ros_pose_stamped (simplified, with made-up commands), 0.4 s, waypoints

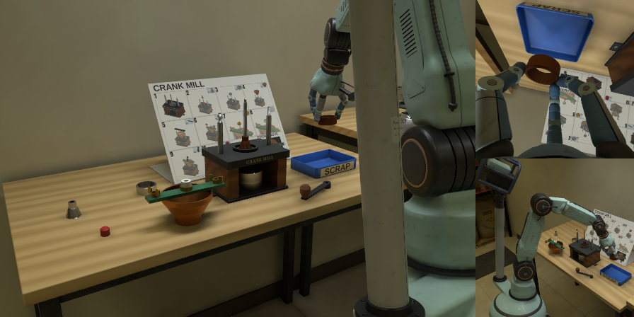R 485 -184 173, 40 -11 -91, 34 94 3, 34, tips 0 -58 149, 9 6 148, -5 3 145. Base. Camera -423 622 431, 82 -48 -31, -51 -86 -1
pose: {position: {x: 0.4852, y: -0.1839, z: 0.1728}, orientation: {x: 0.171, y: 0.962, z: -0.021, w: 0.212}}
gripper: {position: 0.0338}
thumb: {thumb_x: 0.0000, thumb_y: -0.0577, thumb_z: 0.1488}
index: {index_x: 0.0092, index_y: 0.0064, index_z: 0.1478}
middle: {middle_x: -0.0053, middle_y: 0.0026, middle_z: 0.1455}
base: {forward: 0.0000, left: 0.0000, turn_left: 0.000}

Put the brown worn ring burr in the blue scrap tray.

pose: {position: {x: 0.4860, y: -0.2104, z: 0.0834}, orientation: {x: 0.190, y: 0.958, z: -0.027, w: 0.212}}
gripper: {position: 0.0189}
thumb: {thumb_x: 0.0000, thumb_y: -0.0481, thumb_z: 0.1490}
index: {index_x: 0.0049, index_y: -0.0005, index_z: 0.1444}
middle: {middle_x: -0.0026, middle_y: -0.0011, middle_z: 0.1435}
base: {forward: 0.0000, left: 0.0001, turn_left: 0.000}
